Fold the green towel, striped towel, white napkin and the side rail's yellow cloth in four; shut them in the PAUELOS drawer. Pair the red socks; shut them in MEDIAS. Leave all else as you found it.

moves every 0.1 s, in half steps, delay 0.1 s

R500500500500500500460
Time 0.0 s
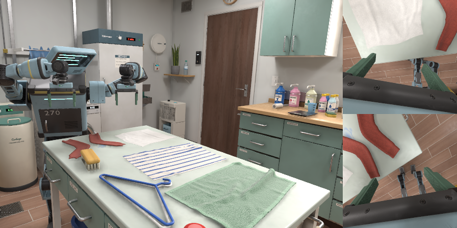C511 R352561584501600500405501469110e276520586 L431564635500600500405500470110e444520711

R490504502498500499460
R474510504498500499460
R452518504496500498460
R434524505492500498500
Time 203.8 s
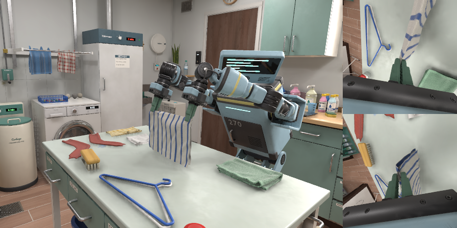C511 R477556543468591474571541557008e513525629 L517556495469592474571540558002e605533513

R490498493
L498500499
hold
hold
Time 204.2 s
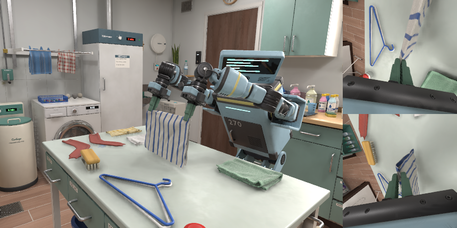C511 R476556542468591473570542558008e513525629 L516556494468591473570542558002e605533513

hold
hold
hold
hold
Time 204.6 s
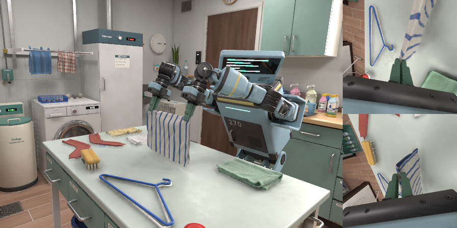C511 R476556542468591473570542558008e513525629 L516556494468591473570542558002e605533513

hold
hold
hold
hold
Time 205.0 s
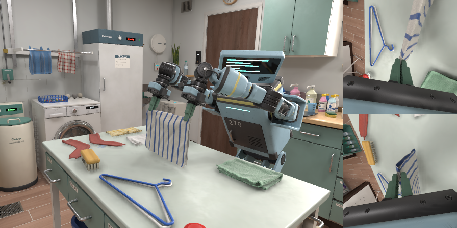C511 R476556542467591473570542558008e513525629 L516556494468591473570542558002e605533513

hold
hold
hold
hold
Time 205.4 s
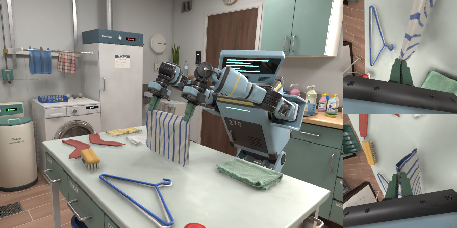C511 R476556542467591473570542558008e513525629 L516556494468591473570542558002e605533513

hold
hold
hold
hold
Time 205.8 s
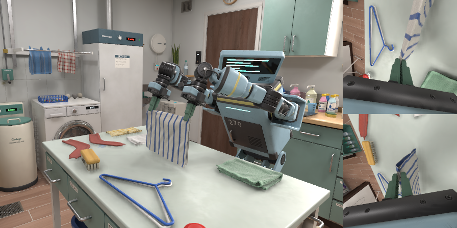C511 R476556542467591473570542558008e513525629 L516556494468591473570542558002e605533513

R504506502497500501500 L503506503498500504500
R508512506497500503500 L508512506497500505500
R513520510496500505500e485494533 L513520510497500505500
R517524515496500505500e483494536 L516522514496500505500
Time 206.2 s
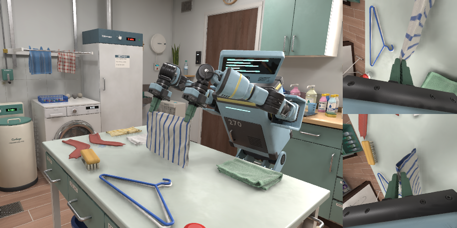C511 R478558543466589471569545557008e511524633 L517559495465589471569545557002e608535509

R520526518496500505500e481502537 L519524515496500505500
R520526518496500505500 L519526515497500505500
R519526515496500505500 L519526515497500505500e531510477
R519526515496500505500 L519524515496500505500
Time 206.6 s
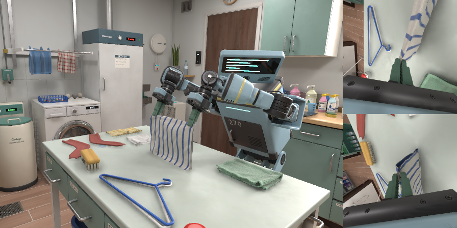C511 R482564547462587468567550555008e507525640 L522564499462587469567549556002e615539504

R518526517 L521524516496500505500
R518526517498500504500 L521526516496500505500
R521526516497500505500 L519526515497500505500
R521524516496500505500 L519524515497500505500
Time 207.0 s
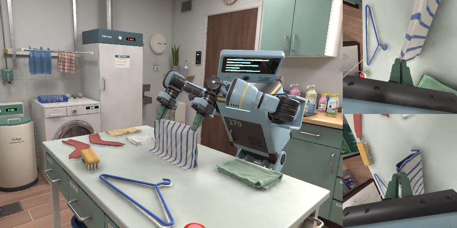C511 R486569550459585466565553554008e505526645 L526569503459585466565553554002e620542500

R521522516497500503500 L521524516497500503500
R520522518497500503500 L520524518497500503500
R520524518498500504500 L519522515498500504500
R520526518498500504500 L521522516498500504500
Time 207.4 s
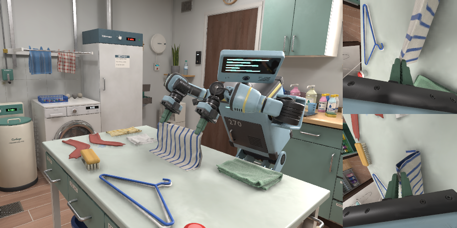C511 R490574554457583464564556553008e504527649 L530574506457583464563556553002e623544498

R521524516497500503500 L521524516497500503500
R521524516497500503500 L520524518497500503500
R520522518498500504500 L520524518497500503500
R520524518498500504500 L521524516497500503500
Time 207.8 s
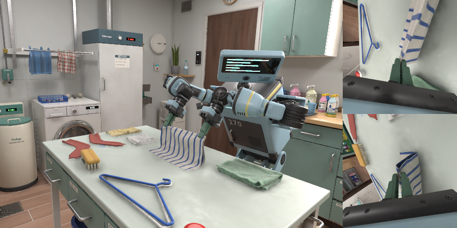C511 R496579558455581462562559551008e502529653 L535579510455581462562559552002e627547496

R520524518 L521524516498500504500
R520524518497500503500e498502508 L520522518498500504500
R520522518 L520524518498500504500e514506493
R523522517498500504500 L520524518497500503500
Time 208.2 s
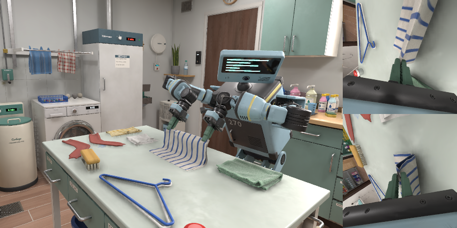C511 R500584561453579460561562550008e501529654 L539584514453579461560561551002e629550494

R523524517 L522522519
R521522516499500502500 L523522517499500502500
R520524518497500501500 L521524516498500504500
R520524518 L521524516
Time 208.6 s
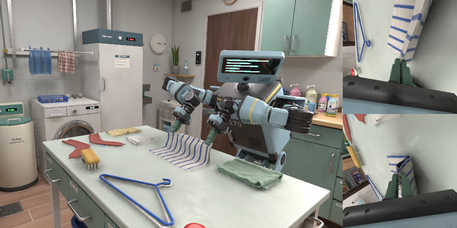C511 R505590565451577459560563549008e501532656 L544590518451577460559564550002e632552493

R522524519499500502500 L522524519497500501500
R522522519498500504500e497504501 L520522518497500501500
R522524519e498504499 L522522519498500504500
R522522519499500502500e499506497 L523522517
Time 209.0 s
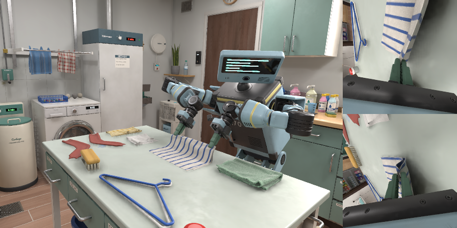C511 R509594569450576458558565548008e500533656 L548594521450576458558565549002e632554493

R523524517499500502500e497512497 L523524517499500502500
R523524517498500504500e499508493 L520524518497500501500
R520524518 L520522518497500501500
R520522518497500501500 L522522519499500502500
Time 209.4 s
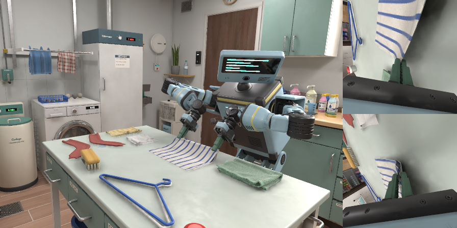C511 R515600573449574457557567548008e500535655 L554599526449575457557567548002e633558493

R522522519497500501500 L523522517498500504500
R522522519 L521522516
R518518513499500502500 L516518514
R511512509 L512514512
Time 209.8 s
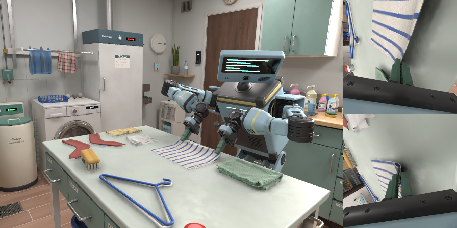C511 R519604577448573456557568547008e499538654 L558604529448574457556568548002e634561492

R506508505 L506506505499500502500
L502502501
R500500500 L500500500
hold
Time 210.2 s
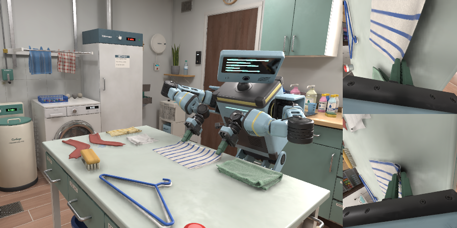C511 R520605578448573456556568547008e499539654 L559605530447573457556568547002e634562492

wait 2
R498498499500500500518 L498498499500500500524
R496496498 L497496497
R495494496 L495494496
R497494497 L495494496
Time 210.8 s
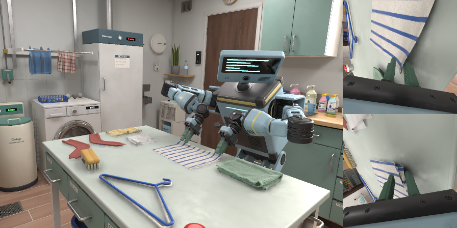C511 R519604577448573456556568547026e499538654 L559604530447573457556568547026e634561492

R500494500 L500494500
R503494503 L503494503
R505492504 L506492505
R506490505 L506490505
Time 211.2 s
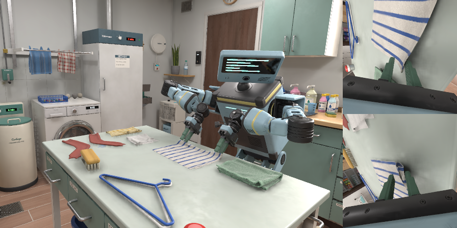C511 R520603578448573456556568547026e499538655 L559603530447573457556568547026e634560492

R510484507 L510486507
R513478510 L513480510
R514474513 L514472513
R514472513500500500524e506474505 L514470513500500500524e496474500
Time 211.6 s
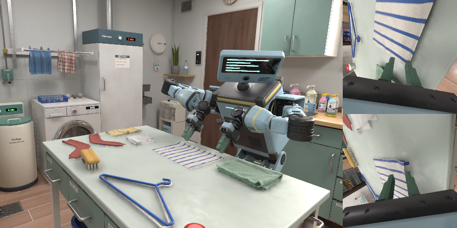C511 R522598580448573456556568547026e499535656 L561598532447573457556568547026e633558492

R510472507503500497500 L513474510503500497500
R504476500508496493500 L510476507511502494500
R498472495512494488500 L506472505519502491500
R495466491516492483500 L503466508524502491500
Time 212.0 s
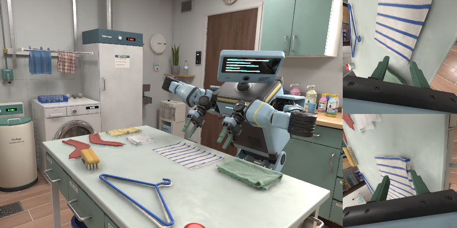C511 R523593581451577458558564550050e500531657 L564593534449577461558564551050e634555492

R493466486516488483500 L500466509524498491500
R490470482516484485500 L498472508521490492500
R484476477513480486500 L497480507519484491500
R479480473512480488500 L494482504517482492500
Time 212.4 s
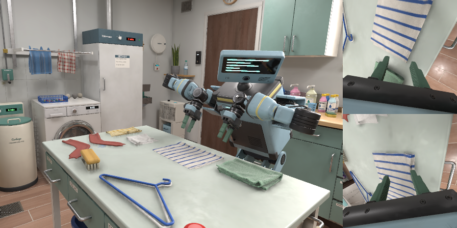C511 R521586577466587464558549565050e501528662 L564586536456586474558549565050e636551492

R477486469511480490500 L492484503514482493500
R476488467510482492500e502498486 L492486503512482492500
R471488467510484492500 L489490504510484492500
R473488468510486493500 L489490504510486493500
